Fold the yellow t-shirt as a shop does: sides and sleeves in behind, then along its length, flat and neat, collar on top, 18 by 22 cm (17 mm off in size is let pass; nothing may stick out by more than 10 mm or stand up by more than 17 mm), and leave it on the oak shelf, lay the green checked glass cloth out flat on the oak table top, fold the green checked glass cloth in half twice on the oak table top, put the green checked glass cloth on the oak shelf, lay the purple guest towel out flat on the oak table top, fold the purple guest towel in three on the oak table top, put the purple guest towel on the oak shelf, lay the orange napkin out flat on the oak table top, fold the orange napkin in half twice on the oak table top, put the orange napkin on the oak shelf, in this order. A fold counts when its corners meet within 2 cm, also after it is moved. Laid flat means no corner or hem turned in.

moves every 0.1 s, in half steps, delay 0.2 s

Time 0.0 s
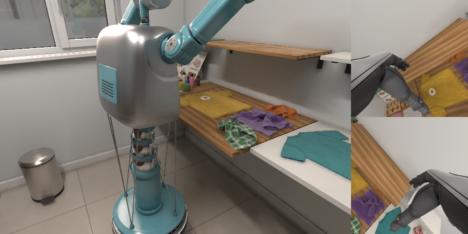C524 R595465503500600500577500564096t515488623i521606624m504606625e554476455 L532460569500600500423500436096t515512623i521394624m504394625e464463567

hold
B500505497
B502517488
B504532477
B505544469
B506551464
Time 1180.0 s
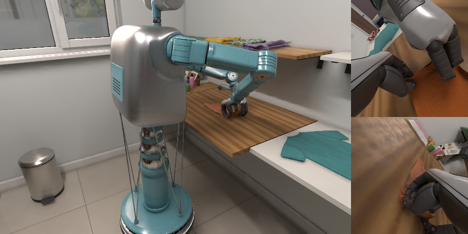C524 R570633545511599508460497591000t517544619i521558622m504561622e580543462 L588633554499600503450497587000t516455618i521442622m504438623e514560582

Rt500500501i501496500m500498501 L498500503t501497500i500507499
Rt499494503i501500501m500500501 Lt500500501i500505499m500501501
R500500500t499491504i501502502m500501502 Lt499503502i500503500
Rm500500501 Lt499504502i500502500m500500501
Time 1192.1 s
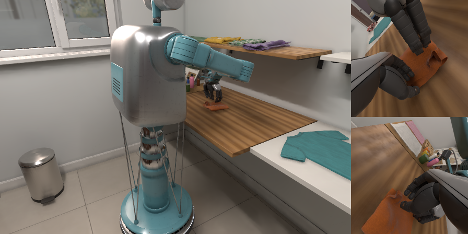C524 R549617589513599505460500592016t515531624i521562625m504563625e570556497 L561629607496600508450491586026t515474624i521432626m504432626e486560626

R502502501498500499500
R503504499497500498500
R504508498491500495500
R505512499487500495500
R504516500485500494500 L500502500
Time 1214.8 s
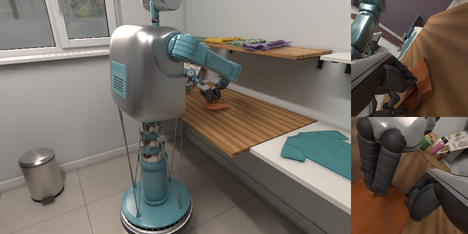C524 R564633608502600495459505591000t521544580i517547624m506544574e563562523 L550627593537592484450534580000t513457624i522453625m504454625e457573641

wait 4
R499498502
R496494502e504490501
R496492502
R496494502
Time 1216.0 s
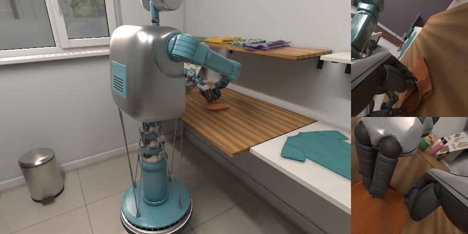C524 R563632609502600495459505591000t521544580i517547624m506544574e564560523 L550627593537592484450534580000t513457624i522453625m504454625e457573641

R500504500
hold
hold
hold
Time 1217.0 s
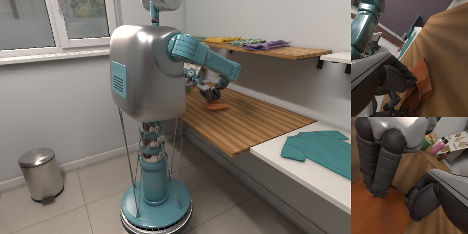C524 R563633608502600495459505591000t521544580i517548624m506544574e563561523 L550627593537592484450534580000t513457624i522453625m504454625e457573641

R508502496i499501500
R505504496
R504504498i499500500
hold
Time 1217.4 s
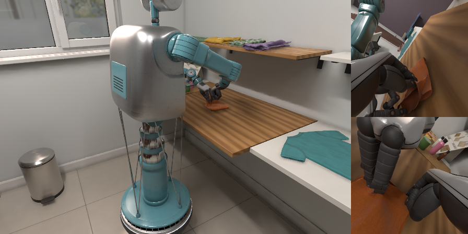C524 R564633608502600495459505591000t521544580i517549625m506544574e563561523 L550627593537592484450534580000t513457624i522453625m504454625e457573641

Ri500499500
Ri499500500
R501502498
hold
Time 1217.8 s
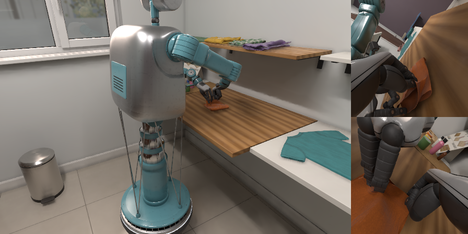C524 R565633608502600495459505591000t521544580i517548625m506544574e563561523 L550627593537592484450534580000t513457624i522453625m504454625e457573641

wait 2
L503500500
R501502498i500499500 L504502498502500501500
R502502497 L505502496503500502500
L505502496503500502500
R504502498 L505502496503500502500
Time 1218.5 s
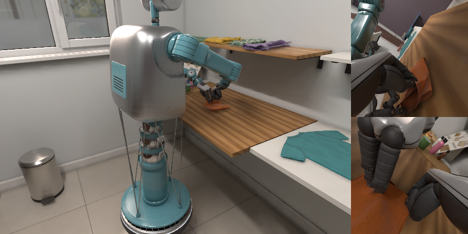C524 R565633607502600495459505591000t521544580i517548625m506544574e563561523 L551627593536592484450533580000t513457624i522453625m504454625e457573641

R504502498 L504504498503500502500
R502502497 L501506498502500504500
R502502497 L498506499502502504500
L497506500504502505500
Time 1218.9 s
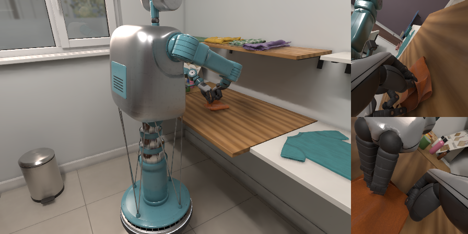C524 R565633607502600495459505591000t521544580i517548624m506544574e564561522 L551628592535593486450531581000t513457624i522453625m504454625e459572641

Ri500499500 L497504500
R501502498 L494504501502500504500
L493504500502500504500
Ri500501500 L494504501
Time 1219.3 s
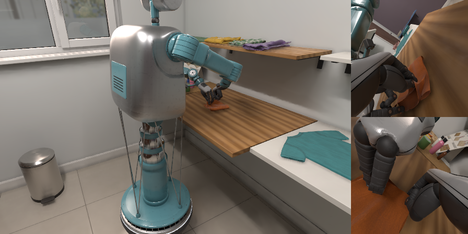C524 R566633607502600495459505591000t521544580i517548624m506544574e564561522 L551629592532594488450528582000t513457624i522453625m504454625e460572641

L494502501503500502500
L494502501502500504500
L496502499
hold
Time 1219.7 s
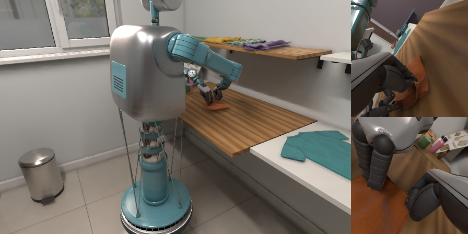C524 R566633606502600495459505591000t521544580i518545624m506544574e564561522 L549629593529595490449525582000t513457624i522453625m504454625e460571641

Ri499503501
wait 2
Ri499504501 L500498500t506469483i496521488m501510493
L503496500t504485492i498508495m500500497
Ri499504501 L501496498500500503500t502504499i500492500m500491499
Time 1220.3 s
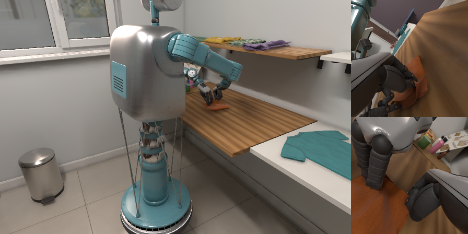C524 R566633606502600495459505591000t521544580i517546624m506544574e564561522 L549630593529595490449524582000t513457624i522453625m504454625e460571642

Ri499505501 L498496499501502506500t502512501i500489500m499487500
L494496501504502508500t502515502i500485501m500488501
L493498503506500509500t502514502i499487500m501489501
Ri499506502 L491498503508500510500t500505501i499495501m500496501e511480508
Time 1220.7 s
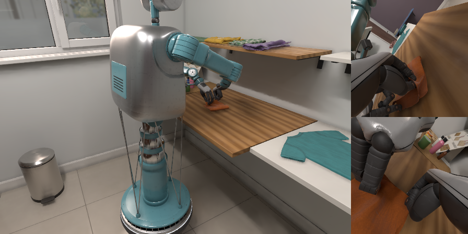C524 R566633606502600495459505591000t521544580i517546624m506544574e564561522 L549629593526596490449522583004t515463623i522444625m504443624e461570642

L489498505508502510500t500500501
L490498508509502511500t500498500i500502500m500502500
Ri499504501 L492500509509500511500t500498500i500502500
L492500511509500511500
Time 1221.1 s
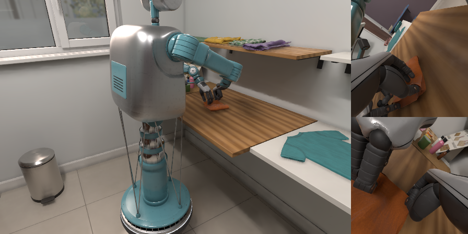C524 R566633606502600495459505591000t521544580i517549625m506544574e564561522 L546628594519598496448514584019t515470625i521436626m504437626e463566643

L490500510509500511500
Ri499505501 L493500510509500511500
Ri499503501 L493504510509500511500
Ri498506502 L496508509509500511500
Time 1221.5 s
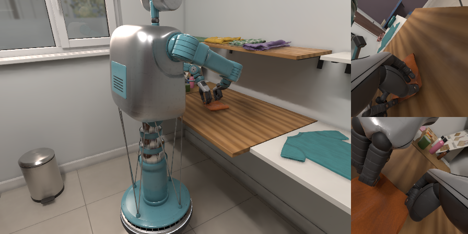C524 R566633606502600495459505591000t521544580i517549625m506544574e564561522 L544628596511599502447504585016t515469625i521438626m504438625e465564644

L498510506506500509500
Ri499502500 L500510503504500508500
Ri499500500 L500510503503500507500
Ri500499500 L499508502
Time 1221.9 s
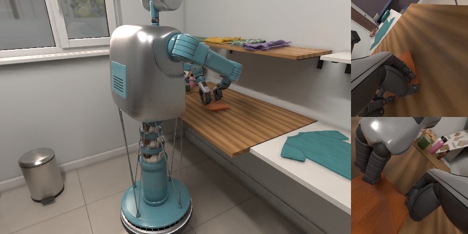C524 R566633606502600495459505591000t521544580i517551625m506544574e564561522 L543630598503600508447495585016t515469625i521438626m504438625e468562644

L500506500
R501502498
Ri500499500
hold
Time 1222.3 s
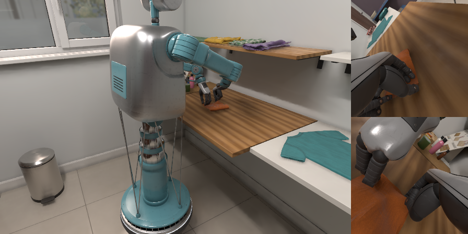C524 R566633607502600495459505591000t521544580i517550625m506544574e564561522 L543632598501600509447493585016t515469625i521438626m504438625e469563643

hold
Ri500499500
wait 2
R500500500 L500498500
R500496500 L500496500
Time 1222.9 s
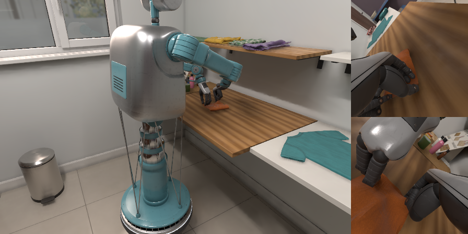C524 R566633606502600495459505591000t521544580i517548625m506544574e564561522 L543632598501600509447493585016t515469625i521438626m504438625e469563643

R500492500 L500492500
R500488500 L500488500
R499486502 L499486502
R499484502 L499486502
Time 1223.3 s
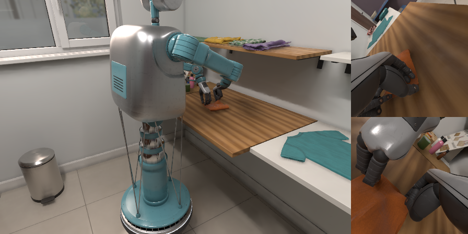C524 R566632606502600495459505591000t521544580i517548624m506544574e564561521 L543630598501600509447493585016t515469625i521438626m504438625e469562643

R499484502 L499486502
R500484500 L498486506497498500500
R502484501 L497486515494496498500
R500482503 L493490527491494496500
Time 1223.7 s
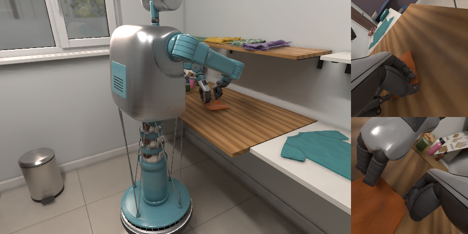C524 R566629607502600495459505591000t521544580i517548624m506544574e566559521 L543627598501600509447493585016t515469625i521438626m504438625e468561644

R499480504 L490492535485492494500
R502480504 L490492542483490493500
R502480504 L489492544483490493500
R500482503 L490492542483490493500
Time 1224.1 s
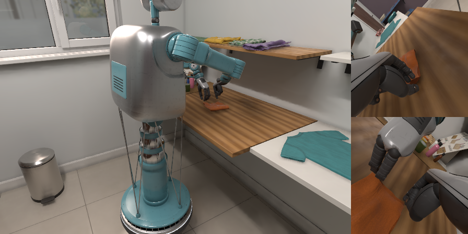C524 R566624607502600495459505591000t521544580i517548624m506544574e567558521 L541625604504600500443503582016t515469625i521438626m504438625e463561646

R500484503 L492494536486492492500
R500486503 L495496528489494495500e479500505
L497498518492496497500
R500496500 L499500509
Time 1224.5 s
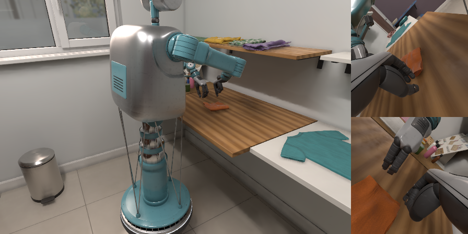C524 R566621608502600495459505591000t521544580i517548624m506544574e567556521 L540623612510599489438515577016t515469625i521438626m504438625e455562648

L498500503498498499500
hold
hold
hold
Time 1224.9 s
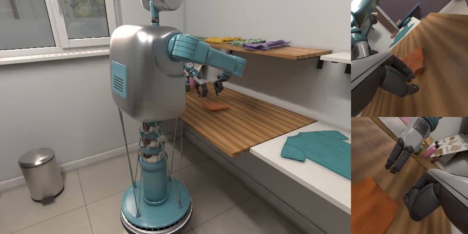C524 R566620608502600495459505591000t521544580i517548624m506544574e568555521 L539623614511598486437518575016t515469625i521438626m504438625e453562649

L501500498500502500500
L500502497498506499500
L500502497494512498500
L498504496492516497500
L498504496491520496500
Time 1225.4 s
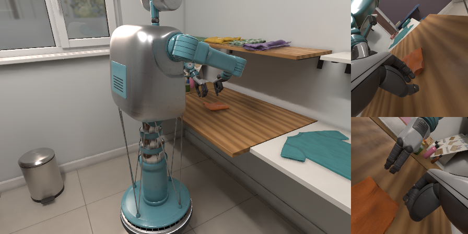C524 R566620608502600495459505591000t521544580i517548624m506544574e568555521 L539623613511598485439519577016t515469625i521438626m504438625e453563648

L496506495488524496500
L496506495488526496500
L496506495488526496500
L497506493489526495500
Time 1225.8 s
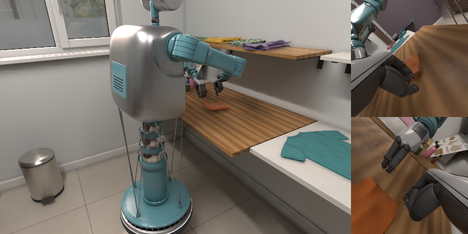C524 R566620608502600495459505591000t521544580i517548624m506544574e568555521 L538624612511596475453527584016t515469625i521438626m504438625e456566646

L499506494489526495500
L498506496488526496500
L498506496488526496500
L499506494488526496500
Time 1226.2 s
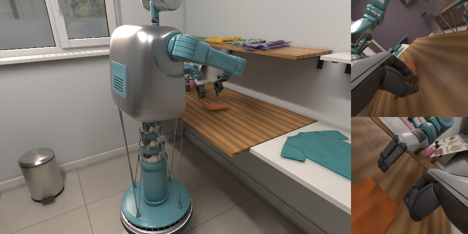C524 R566620608502600495459505591000t521544580i517548624m506544574e568555521 L538625611509593465471536589016t515469625i521438626m504438625e462568642

L497504493489526495500
L497504493489522495500
L498504496491518496500
L500504497494512498500
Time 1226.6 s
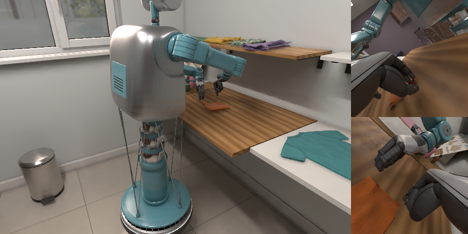C524 R566620608502600495459505591000t521544580i517548624m506544574e568555521 L537626609504589455489545589016t515469625i521438626m504438625e472570636

L501502498497508500500
hold
hold
hold
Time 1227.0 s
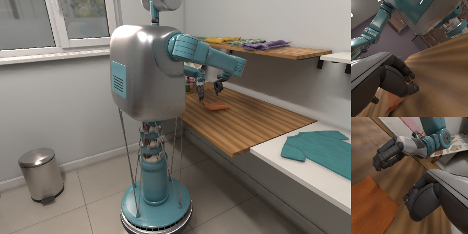C524 R566620608502600495459505591000t521544580i517548624m506544574e568555521 L537627608502587451497549587016t515469625i521438626m504438625e479569632

Rt501513507
hold
Rt500508509
Rt497492516
Rt497489516
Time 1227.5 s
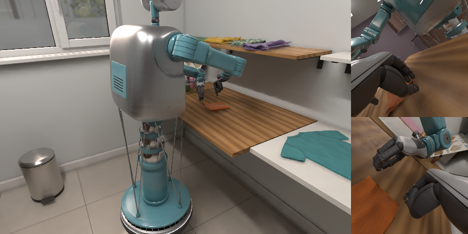C524 R566620608502600495459505591000t522550586i516553626m506544574e568555521 L537627608501587451497549587016t515469625i521438626m504438625e479569631

Rt497488516
Rt498489513
Rt498489512
Rt497488511
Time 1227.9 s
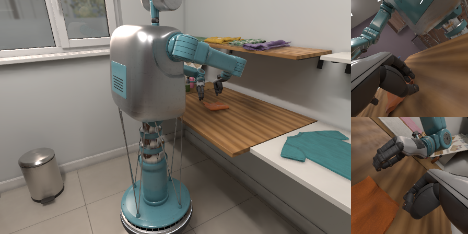C524 R566620608502600495459505591000t519541602i517550625m506544574e568555521 L537627608501587451497549587016t515469625i521438626m504438625e479569631

Rt497489509
Rt498490507
Rt498490506
Rt499492505
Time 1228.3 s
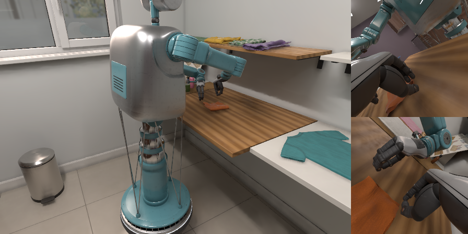C524 R566620608502600495459505591003t516528617i517548625m506544574e568555521 L537627608501587451497549587016t515469625i521438626m504438625e479569631

R503500500500504500500
R504500498500508500500t500497502
R507502493497514500500
R511502488494520501500e512486486
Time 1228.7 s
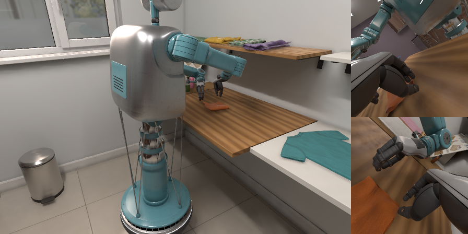C524 R566620608502600495460505592013t514517624i517548625m506544574e568555521 L537627608501587451497549587016t515469625i521438626m504438625e479569631

R515502486494528501500
R516502484494530501500
R515502481494532501500
R517502483494532501500
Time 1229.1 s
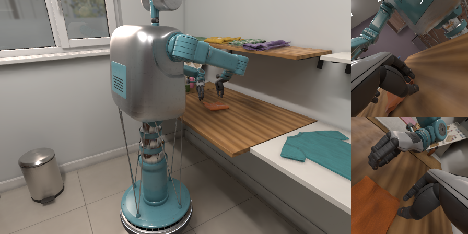C524 R569620606501600492474508596015t514516625i517548625m506544574e570553518 L537627608501587451497549587016t515469625i521438626m504438625e479569631

R517502483494532501500
R517502483493532500500
R516502484493532500500
R516502484494532501500
